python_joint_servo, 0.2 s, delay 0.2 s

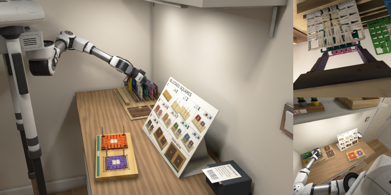R joints -58 101 112 109 145 30 104, 874 14 101, 77 -22 -60, 27 96 0, 87. Torso joints 647. Base. Camera -34 -1385 702, 49 78 -38, 85 -53 0
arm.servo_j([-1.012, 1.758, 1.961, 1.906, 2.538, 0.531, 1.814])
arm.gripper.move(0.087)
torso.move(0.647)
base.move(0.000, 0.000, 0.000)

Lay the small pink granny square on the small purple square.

arm.servo_j([-0.994, 1.902, 1.850, 1.999, 2.337, 0.611, 1.843])
arm.gripper.move(0.077)
